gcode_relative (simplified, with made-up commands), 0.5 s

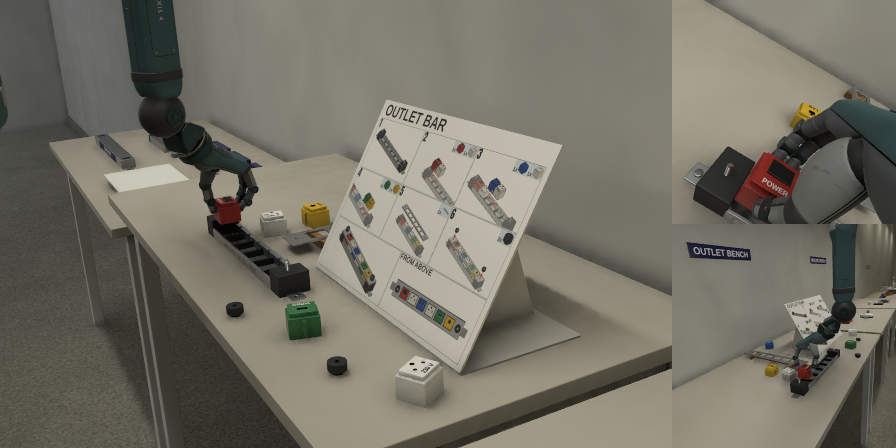R 512 174 921, 1 27 -96, 100 -4 0, 34, tips 15 21 124, 24 70 125, 6 70 125. Base. Camera 61 -1153 1343, 43 84 -32, 88 -47 -6

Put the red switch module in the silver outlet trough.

G91 G1 X1.9 Y1.1 Z-8.6 A-2.1 B0.4 C2.3 S18.7
